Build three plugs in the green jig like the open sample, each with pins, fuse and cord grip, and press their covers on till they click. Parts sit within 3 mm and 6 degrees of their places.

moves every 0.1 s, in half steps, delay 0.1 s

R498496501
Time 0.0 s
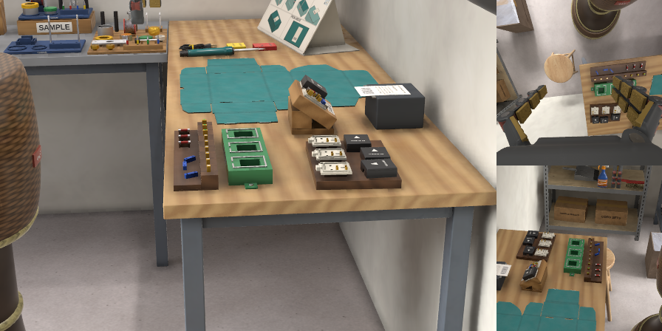C522 R458567592500600500500500600132e375449631

B503500500
B512500500
B522500500
B528500500
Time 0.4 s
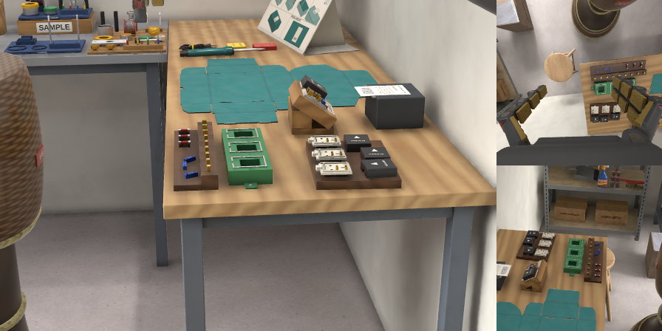C522 R461566592500600500500500600132e378449631

B529500500
B525500500
R490494501 B516500500
hold
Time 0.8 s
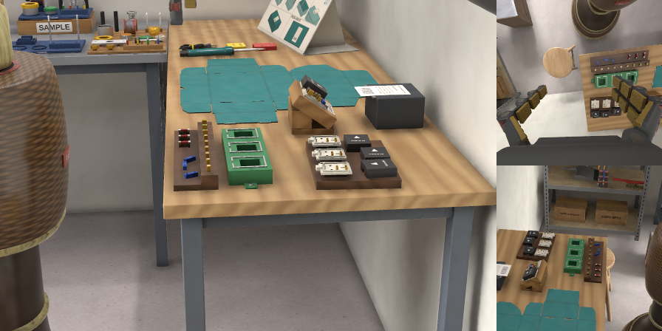C522 R474567592499600500500500600132e389449631

hold
hold
hold
hold
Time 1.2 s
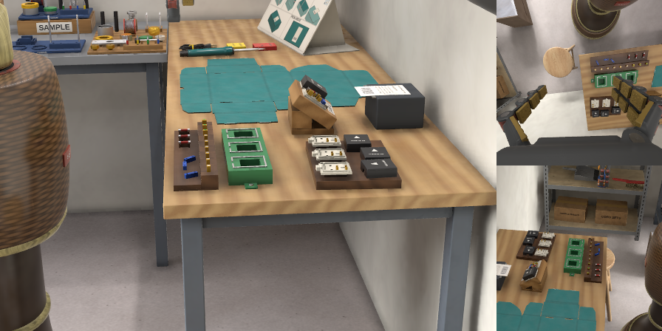C522 R473566592500600500500500600132e390448631

hold
hold
hold
R511504513500500500460
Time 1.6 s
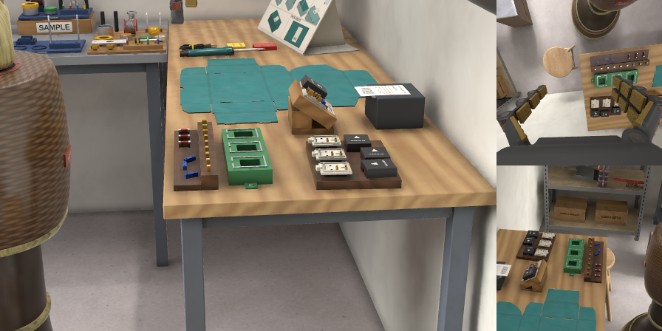C522 R474567592499600500500500600132e391449631

R528514529500500500460
R548526543500500500460
R560532556
R565534563499498498500
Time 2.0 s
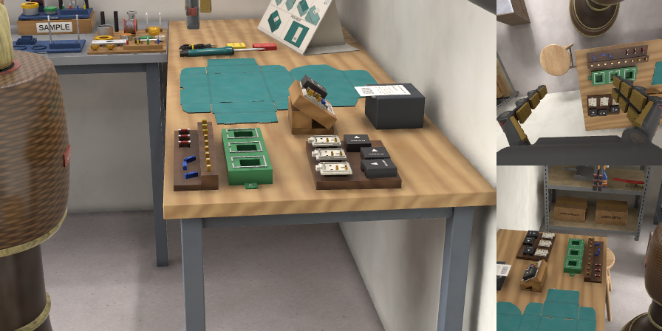C522 R482571599499600500500500600131e396450631

R565534563501498497460
R563534564501498497460
R565536563501498497460
R566536563501498497460
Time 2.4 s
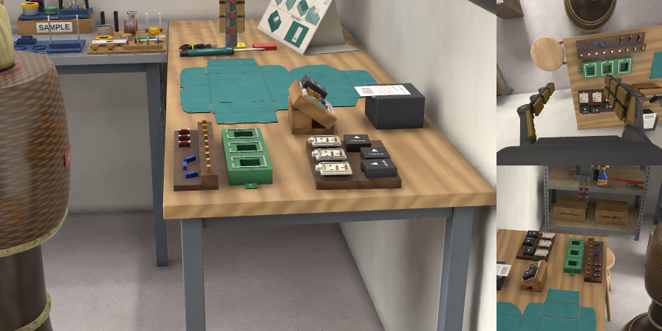C522 R496580613499600499499501600101e408454632

R566536563501498497460
R566536563501500497467
R566538561501500497500
R563542559
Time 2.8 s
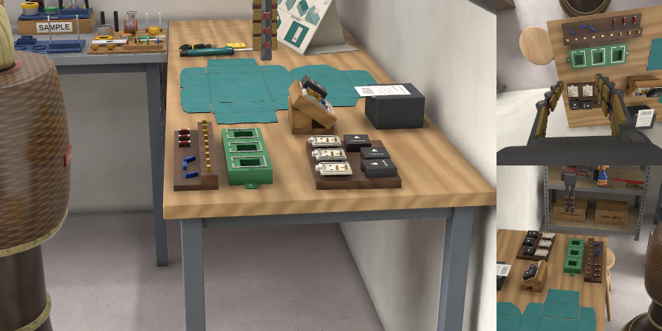C522 R511588627499600499498501600064e422461635

R561546558501498497500
R560552556
R559556552
R554562550
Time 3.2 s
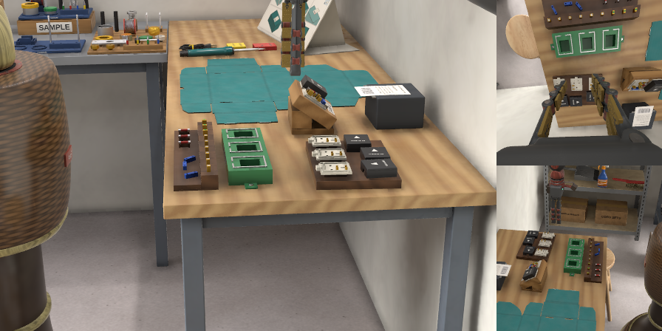C522 R525600640499600499497501600054e436471640

R551566547501498497500
R547570542
R544568538
R536558533
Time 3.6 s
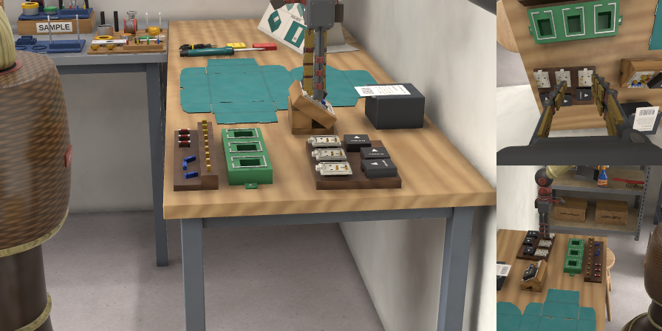C522 R536615651499600499497501600054e450484646

R529546524
R518530515
R509516508
R503504501
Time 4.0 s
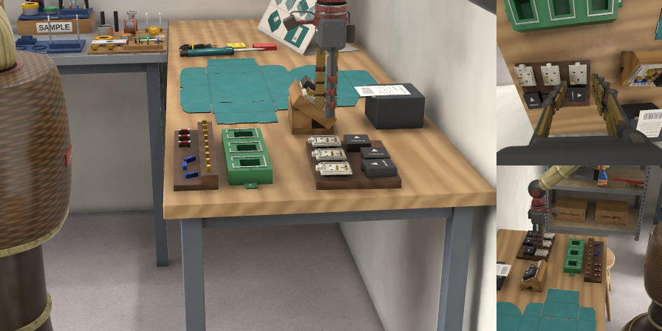C522 R542624656499600499497501600054e457493649

hold
R499496498
hold
hold
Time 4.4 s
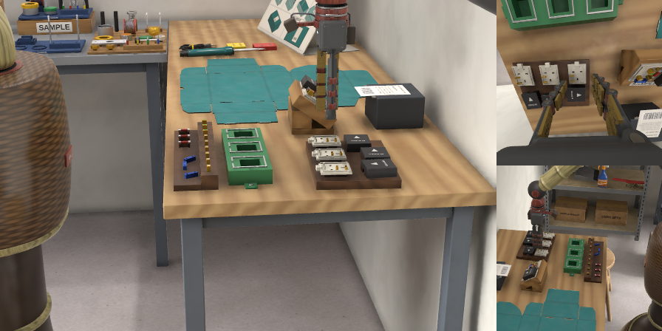C522 R543625656500600500497500600054e458494649

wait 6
R497494497
hold
R497494497
hold
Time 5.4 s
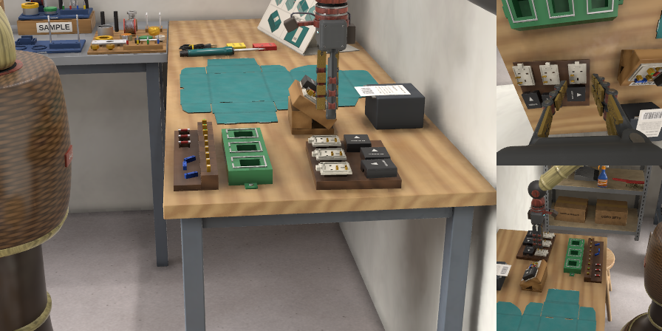C522 R543625656500600500497500600054e457494649

hold
R494516496
R492536494
R491548492
R493546492
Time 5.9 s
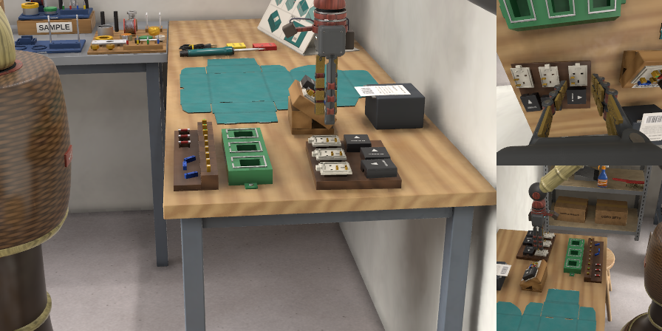C522 R542629656500600500497500600054e458496649

R494536494
R495522497
hold
hold
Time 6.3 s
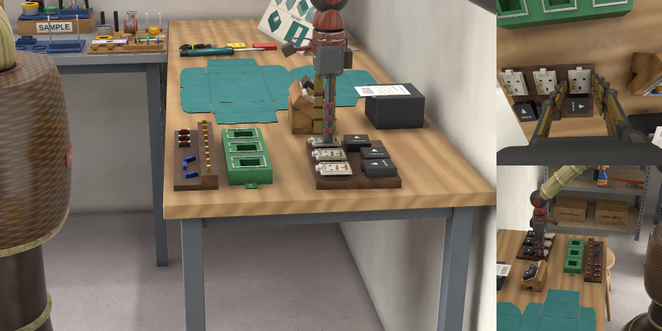C522 R541637655500600500497500600054e461501648

R497496499
R497498499500502500491
hold
hold
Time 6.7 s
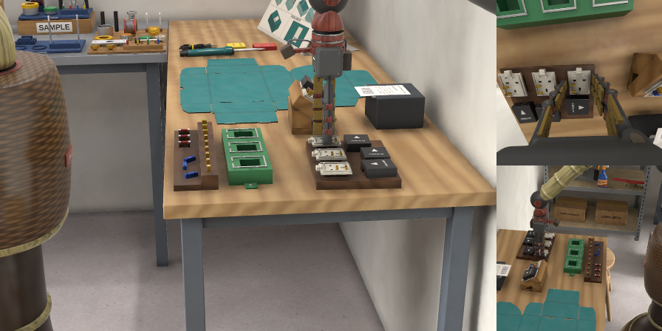C522 R541638655500600500497500600054e461501649

hold
hold
hold
hold
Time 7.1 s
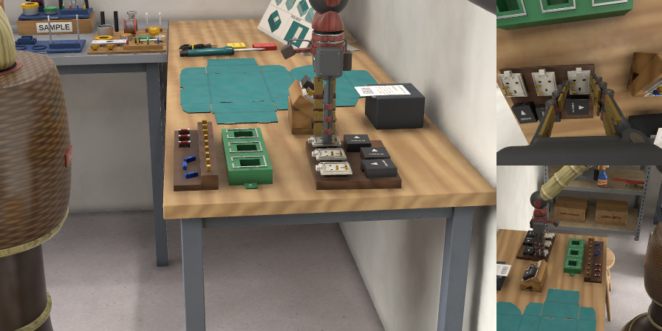C522 R541638655500600500498500600045e461501649

hold
R499498498
R497500499
R497500497
hold
R497496499500500500493
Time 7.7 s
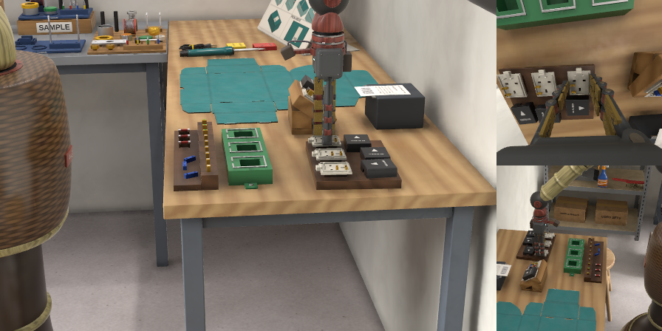C522 R541639655500600500498500600045e461501649

hold
hold
hold
hold
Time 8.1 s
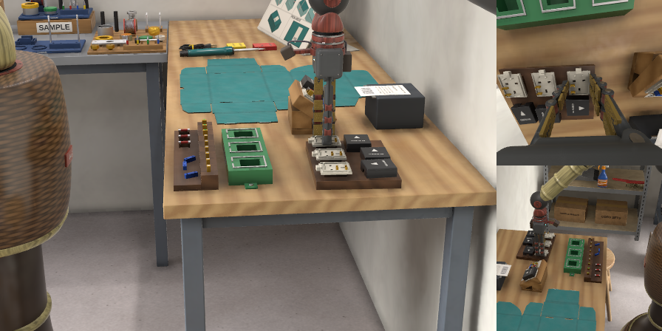C522 R541639655500600499498501600044e461501649

hold
R499496498500500500493
R499496498500500500504
hold
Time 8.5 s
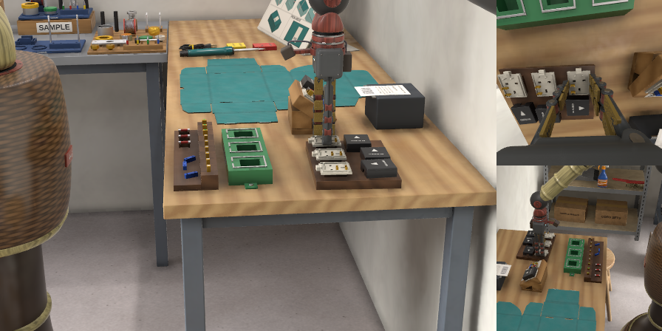C522 R541639655500600499498501600043e461501649

hold
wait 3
R497482499
R494466500
R480460502501498497500
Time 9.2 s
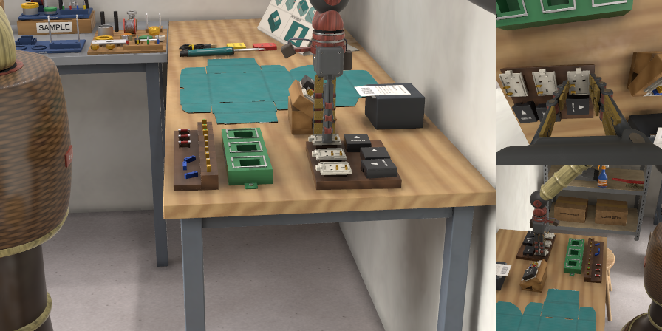C522 R541637655500600499498501600043e461501649

R459468509
R434480517500496500500
R415492523
R404498527501496502500
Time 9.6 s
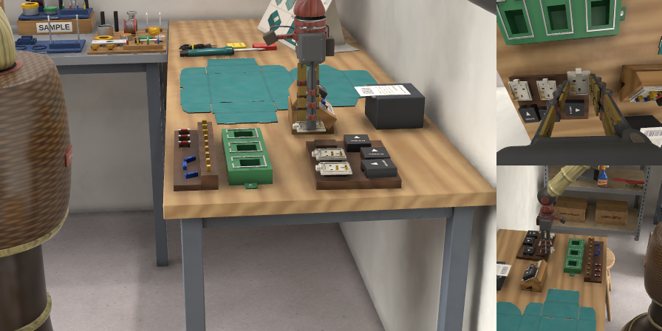C522 R530632658501600500495500600043e454492650

R402498527501496502500
R405500526501496502500
R409500525501496502500
R422504519501496502500
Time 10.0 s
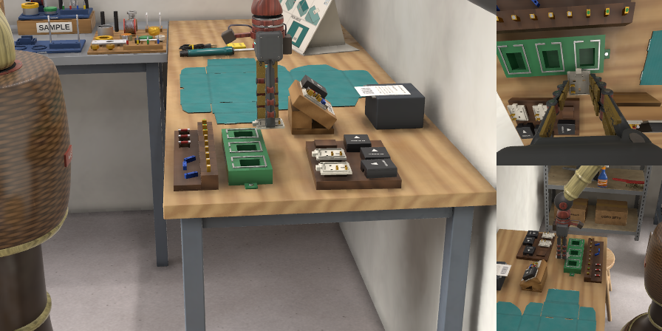C522 R512632663501600500493501600043e444483653

R438508516
R459510509501498502500
R477508505
R490502501
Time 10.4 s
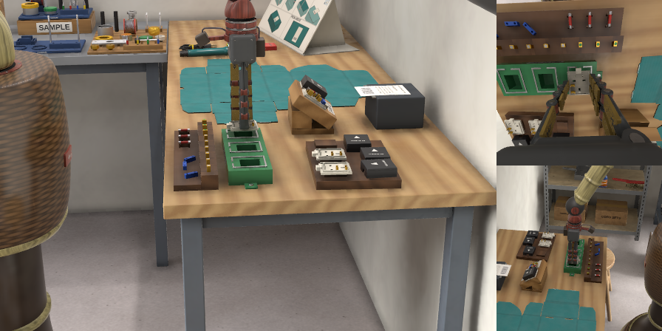C522 R498635667500600500490500600043e439479655

hold
hold
hold
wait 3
R499504498506500506500
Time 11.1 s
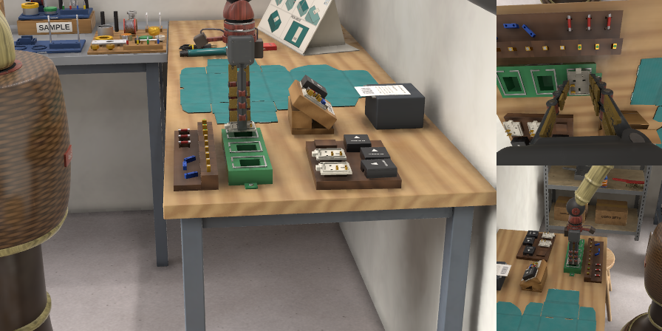C522 R497635667500600500490500600043e439479656

R500510500510502511500
R501510497507502508500
R499504496
hold
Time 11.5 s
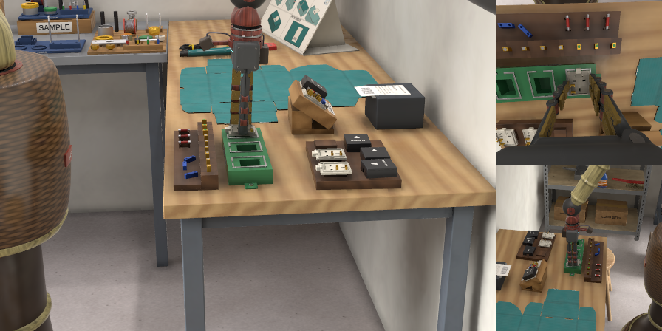C522 R498637667494600504491495600043e442482654

R497498497
R501498496
hold
R499500498497500497500
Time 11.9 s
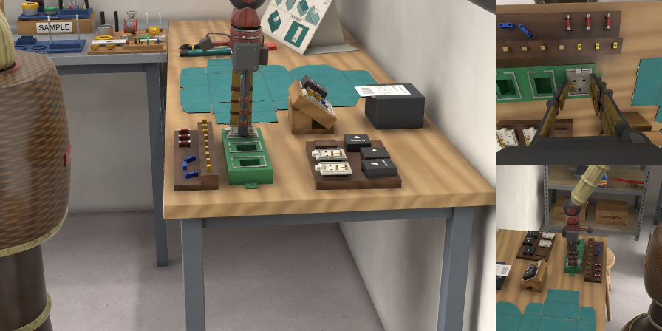C522 R498637667495600504491495600043e442482654

R497502499493500492500
R497502499495500491500
R497500499496500495500
hold
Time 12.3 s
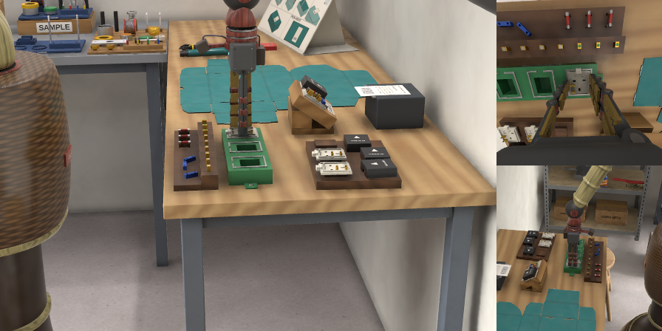C522 R498638667499600501491499600043e441482655

hold
hold
R499498498499500498500
hold
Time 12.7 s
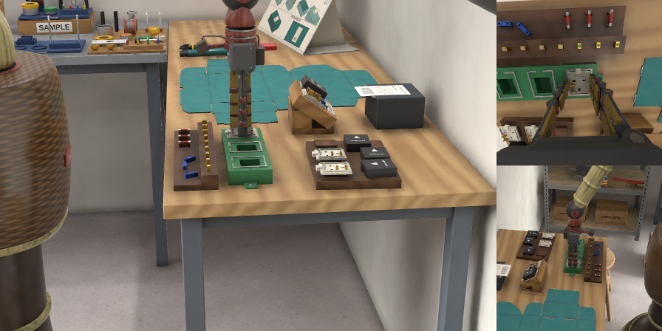C522 R498638667500600500491500600043e441482656

hold
R499498498500500500510
R499498498500500500506
hold
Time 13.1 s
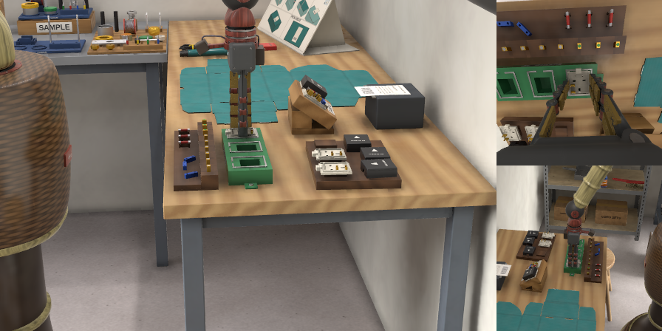C522 R498638667500600500491500600043e441482656

hold
hold
hold
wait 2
R497484499
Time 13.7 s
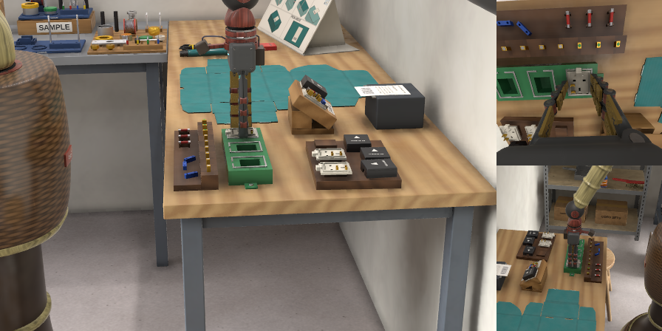C522 R498639667500600500491500600049e441482656

R496470499500500500467
R483464512
R466470526
R446484542
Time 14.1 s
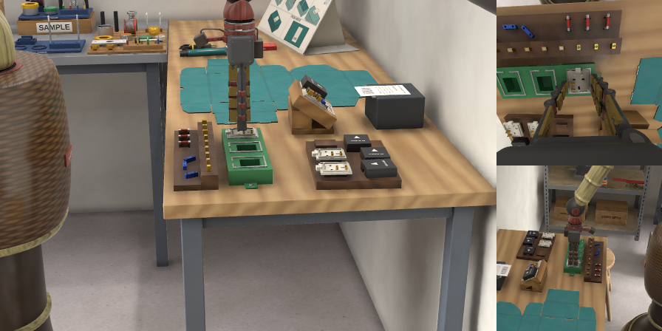C522 R496634668500600500491500600049e438479656

R434498555
R435506552500498500500
R445504543
R463500529
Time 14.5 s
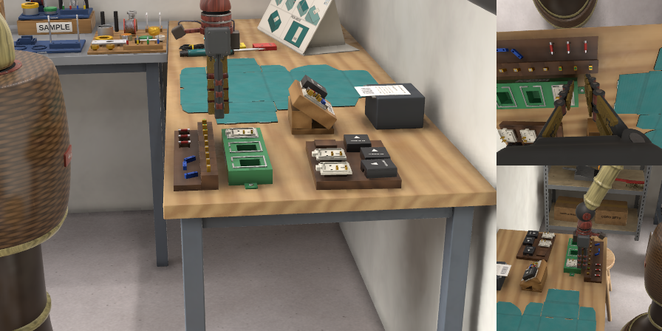C522 R485633678500600499491501600023e431475662

R478500516
R489500506503500501500
hold
R497496497
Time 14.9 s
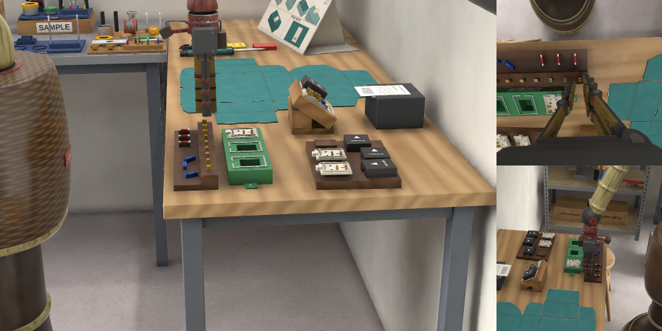C522 R478634684500600499491501600016e429474665

hold
hold
hold
R500508500500502500500
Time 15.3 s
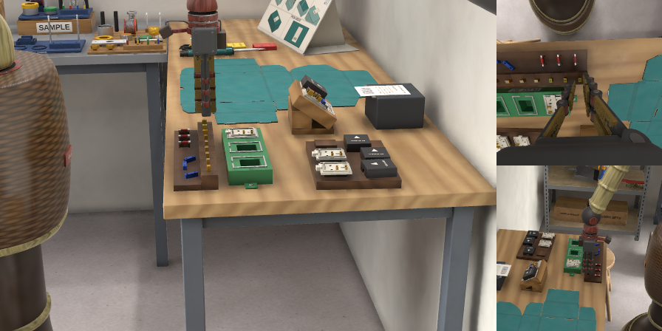C522 R478634684500600500491500600016e429474665

R503520501
R500522500
R499512498
R497504499
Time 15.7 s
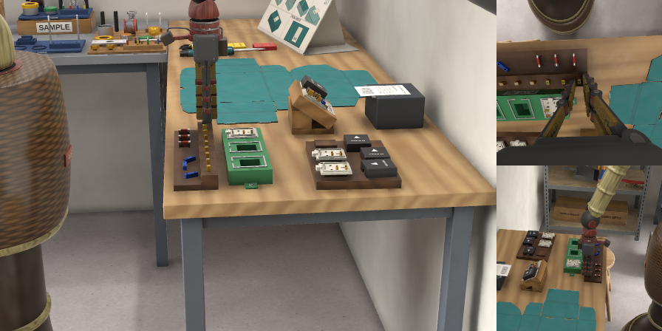C522 R479638684500600499491501600016e431477666

hold
hold
R499496498500500500483
hold
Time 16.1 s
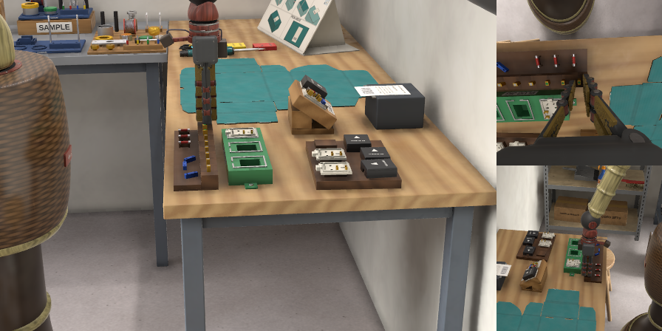C522 R478639684500600500491500600016e432478666

hold
hold
hold
hold
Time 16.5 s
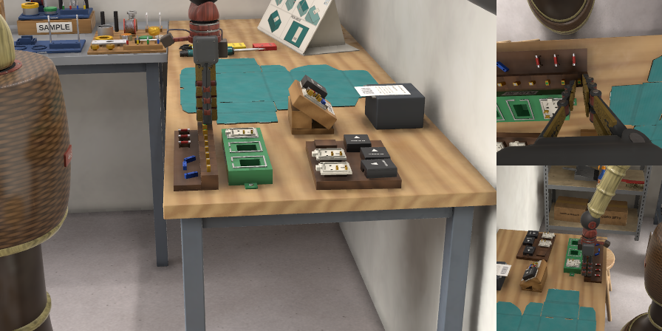C522 R479639684500600499491501600011e432478666

hold
hold
hold
hold
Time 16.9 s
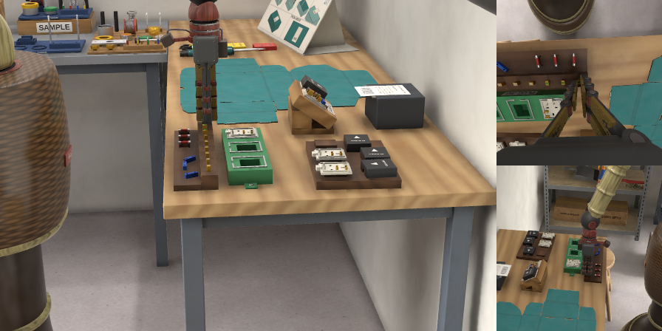C522 R479639684500600499491501600006e432478666

hold
hold
R497484499
R497470499
R499458498
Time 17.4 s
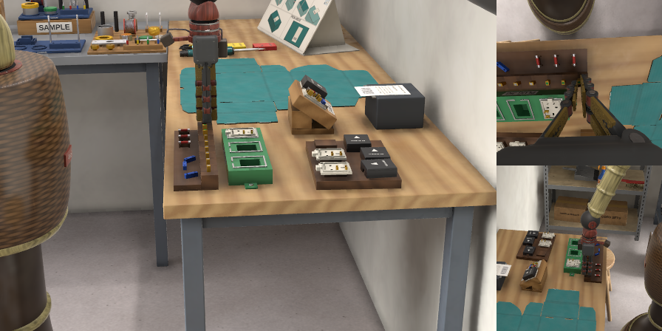C522 R479638684500600499491501600005e431477666

R501454496
R511456490
R525462481
R548476466
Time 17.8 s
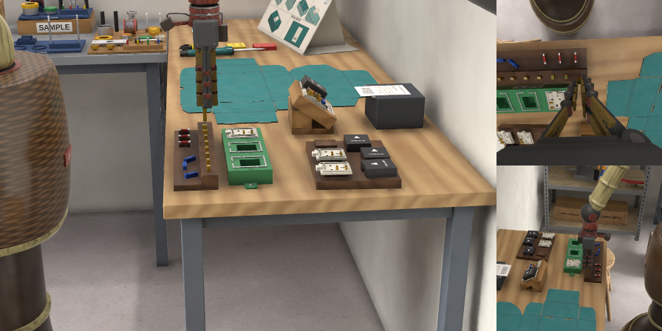C522 R479630684500600500491500600005e427472663

R563490454
R569498453
R566498456
R553500462
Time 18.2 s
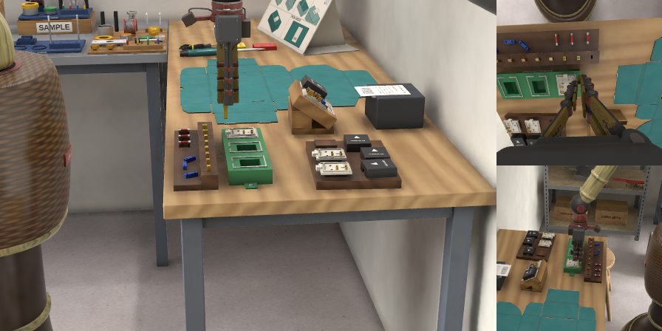C522 R491626676499600500491500600005e432474658

R540500468
R527500479
R515498487
R504498494
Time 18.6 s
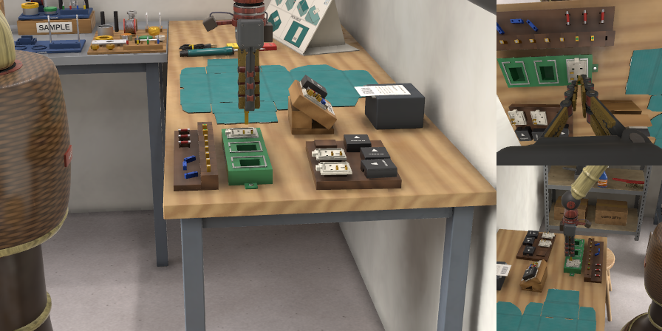C522 R503627668499600500492500600005e437477655

hold
hold
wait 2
R499496498
hold
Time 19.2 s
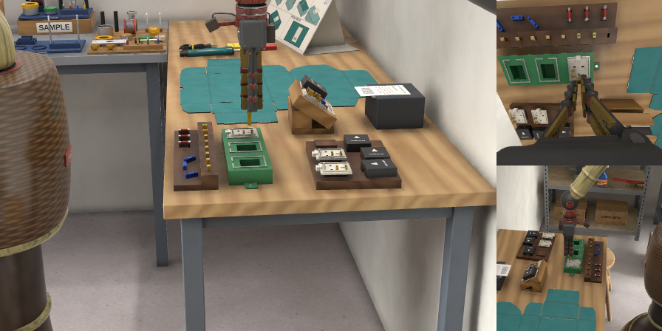C522 R503627668500600499491501600005e438477655

hold
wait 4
R497510499
R495520497
R495522497
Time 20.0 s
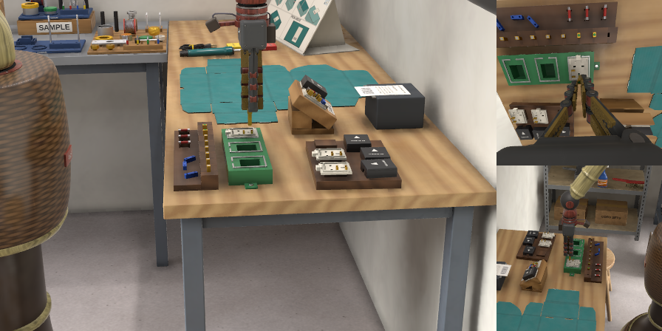C522 R503628668500600499491501600005e438478655

R497514499501500497500
R497508499
hold
hold
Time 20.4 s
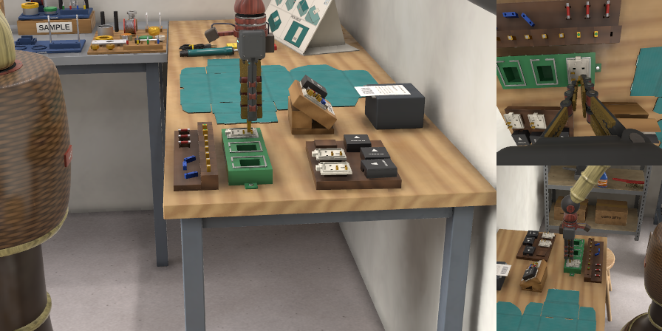C522 R503632668501600500491500600005e440480655

hold
R499506498
R499518498
R497520499
R499512498
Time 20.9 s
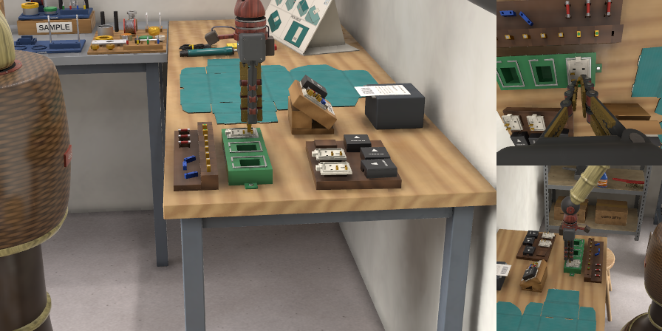C522 R503634668500600500491500600005e441481656

hold
R497498499500500500510
R497496499500500500506
hold
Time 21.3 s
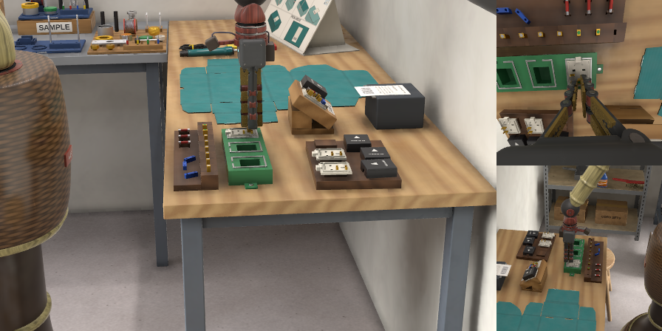C522 R503637668500600500491500600005e442483656

hold
hold
hold
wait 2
R497492499
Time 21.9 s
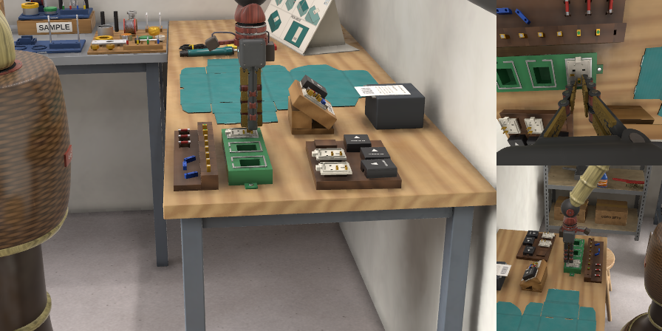C522 R503637668500600500491500600012e442483656

R497486497500498500500
R486478488500488500500
R471474474500478500500
R450482455500468500500
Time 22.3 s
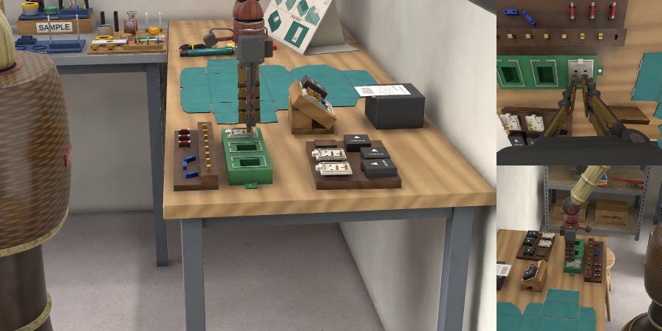C522 R501634666500600500485500599012e441481655

R435494441500458500500
R426502433500454500500
R425504432500454500500
R429504435498454501500
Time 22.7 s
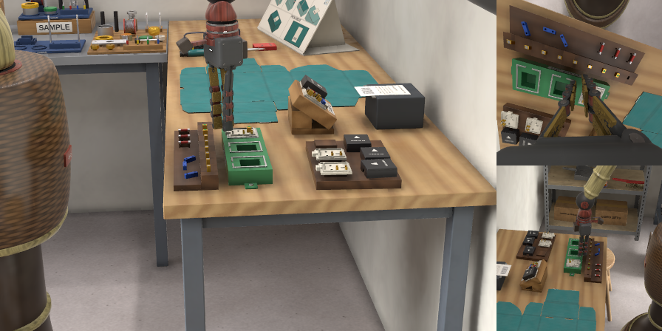C522 R487633653501600500456500590012e434475649

R434504439498456501500
R444504451498464501500
R456504462499472503500
R471504474499480503500
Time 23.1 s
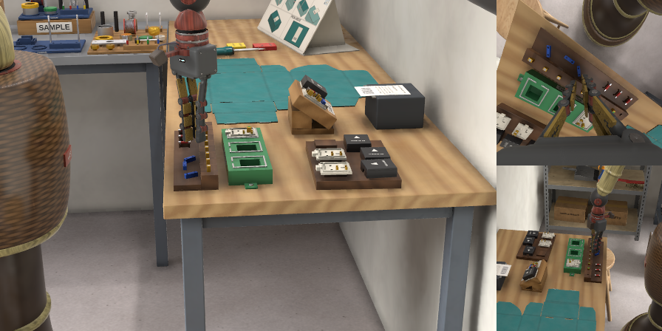C522 R474635641501600500431500572012e428472642

R482502483498488501500
R491500492
hold
hold
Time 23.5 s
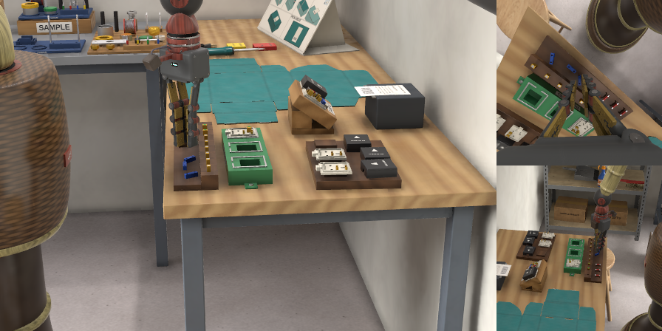C522 R471636638500600500426500567012e427472640

hold
hold
R497510499502504499500
R497522499502508499500
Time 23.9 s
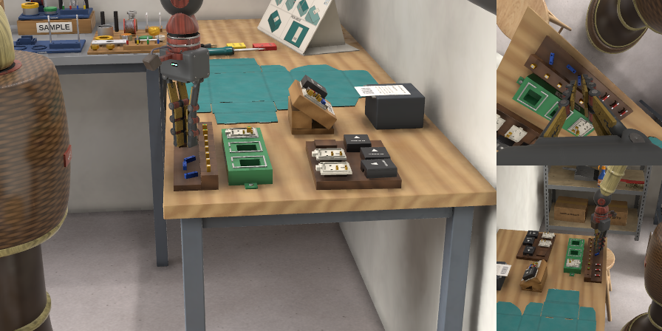C522 R471636638500600500426500567012e427472640

R497528499500506500500
R500524500
R498518501
R497512499
